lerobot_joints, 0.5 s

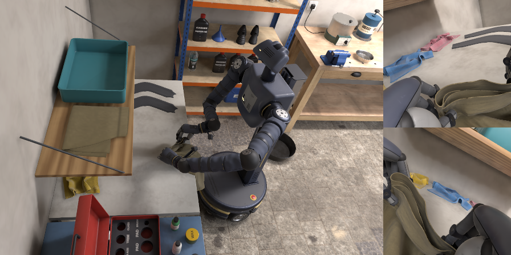R joints 28 3 -64 107 -37 -94 79, 514 41 866, 51 6 -86, 82 -33 47, 0, tips 16 35 125, 22 50 126, 3 47 126, -12 47 122, -27 49 109. L joints 95 42 -125 77 -6 34 112, 597 141 870, -14 -42 -90, -62 74 -25, 0, tips 24 -55 118, 21 -71 125, 5 -40 122, -12 -55 122, -27 -87 110. Torso joints 655. Base. Camera 931 1089 2204, -28 -62 -73, -95 28 13
{"right_j1.pos": 28.2, "right_j2.pos": 3.3, "right_j3.pos": -64.4, "right_j4.pos": 107.4, "right_j5.pos": -36.7, "right_j6.pos": -94.3, "right_j7.pos": 78.7, "right_grip.pos": 0, "right_thumb_x.pos": 16.4, "right_thumb_y.pos": 35.0, "right_thumb_z.pos": 125.3, "right_index_x.pos": 22.3, "right_index_y.pos": 50.1, "right_index_z.pos": 125.6, "right_middle_x.pos": 2.9, "right_middle_y.pos": 47.5, "right_middle_z.pos": 126.1, "right_ring_x.pos": -12.2, "right_ring_y.pos": 46.6, "right_ring_z.pos": 121.8, "right_little_x.pos": -27.1, "right_little_y.pos": 48.6, "right_little_z.pos": 109.2, "left_j1.pos": 94.9, "left_j2.pos": 41.9, "left_j3.pos": -125.0, "left_j4.pos": 77.5, "left_j5.pos": -6.0, "left_j6.pos": 34.0, "left_j7.pos": 111.8, "left_grip.pos": 0, "left_thumb_x.pos": 23.8, "left_thumb_y.pos": -55.3, "left_thumb_z.pos": 118.0, "left_index_x.pos": 20.6, "left_index_y.pos": -71.1, "left_index_z.pos": 124.7, "left_middle_x.pos": 4.7, "left_middle_y.pos": -40.4, "left_middle_z.pos": 121.7, "left_ring_x.pos": -12.3, "left_ring_y.pos": -54.9, "left_ring_z.pos": 121.7, "left_little_x.pos": -27.5, "left_little_y.pos": -87.1, "left_little_z.pos": 109.9, "t1.pos": 655.4, "forward.pos": 0.0, "left.pos": 0.0, "turn_left.pos": 0.0}

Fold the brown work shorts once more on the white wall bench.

{"right_j1.pos": 28.3, "right_j2.pos": 3.2, "right_j3.pos": -64.2, "right_j4.pos": 107.2, "right_j5.pos": -36.4, "right_j6.pos": -94.2, "right_j7.pos": 78.6, "right_grip.pos": 0, "right_thumb_x.pos": 16.5, "right_thumb_y.pos": 55.1, "right_thumb_z.pos": 118.3, "right_index_x.pos": 19.7, "right_index_y.pos": 37.8, "right_index_z.pos": 120.8, "right_middle_x.pos": 4.2, "right_middle_y.pos": 41.9, "right_middle_z.pos": 123.4, "right_ring_x.pos": -12.1, "right_ring_y.pos": 47.5, "right_ring_z.pos": 121.5, "right_little_x.pos": -27.1, "right_little_y.pos": 48.6, "right_little_z.pos": 109.3, "left_j1.pos": 94.6, "left_j2.pos": 41.6, "left_j3.pos": -124.8, "left_j4.pos": 76.8, "left_j5.pos": -5.8, "left_j6.pos": 34.2, "left_j7.pos": 111.7, "left_grip.pos": 0, "left_thumb_x.pos": 19.4, "left_thumb_y.pos": -70.0, "left_thumb_z.pos": 108.9, "left_index_x.pos": 20.7, "left_index_y.pos": -58.6, "left_index_z.pos": 121.4, "left_middle_x.pos": 5.3, "left_middle_y.pos": -36.5, "left_middle_z.pos": 119.4, "left_ring_x.pos": -12.5, "left_ring_y.pos": -55.5, "left_ring_z.pos": 121.6, "left_little_x.pos": -27.8, "left_little_y.pos": -87.9, "left_little_z.pos": 109.9, "t1.pos": 655.4, "forward.pos": 12.9, "left.pos": 0.0, "turn_left.pos": 0.0}
